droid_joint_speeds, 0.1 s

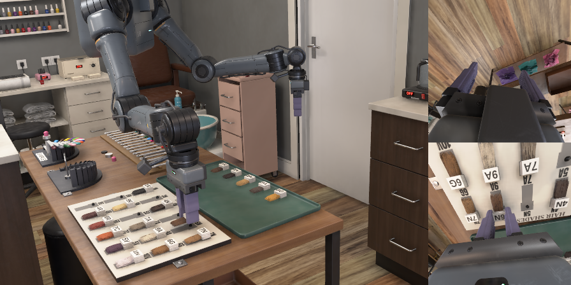R joints 17 23 53 73 -1 -102 -92, 351 -700 40, 0 0 -100, -61 79 0, 25. L joints 34 -3 -7 67 5 -101 3, 614 183 56, 0 0 -100, 0 -100 0, 94. Torso joints 545. Base. Camera 573 -1651 511, -15 94 -30, 99 14 -7

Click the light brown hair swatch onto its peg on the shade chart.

[-0.01, -0.01, 0.00, -0.06, 0.00, 0.07, 0.00, 0.99, 0.00, 0.00, 0.00, 0.00, 0.00, 0.00, 0.00, 0.00, 0.000, 0.000, 0.000, 0.00]
